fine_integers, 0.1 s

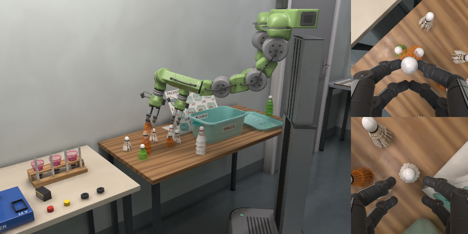R 594 -138 113, 27 0 -96, 1 -100 0, 41, tips 18 -29 146, 18 29 147, -18 28 147, -18 -29 146. L 695 146 216, 27 0 -96, 1 -100 0, 19, tips 18 17 146, 18 -18 146, -18 -7 142, -18 6 142. Base. Camera 371 1769 791, 11 -94 -32, -99 -11 -1
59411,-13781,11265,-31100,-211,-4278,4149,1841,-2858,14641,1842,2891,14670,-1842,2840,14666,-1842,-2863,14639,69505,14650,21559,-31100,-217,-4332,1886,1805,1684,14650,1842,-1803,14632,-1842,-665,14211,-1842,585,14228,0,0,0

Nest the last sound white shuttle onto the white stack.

59928,-13808,8553,-31086,-222,-4334,4168,1841,-2920,14638,1842,2900,14665,-1842,2872,14672,-1842,-2880,14622,71196,12430,19533,-31098,-214,-4389,400,1813,460,14170,1842,61,13859,-1842,-192,14016,-1842,100,14033,8,8,1
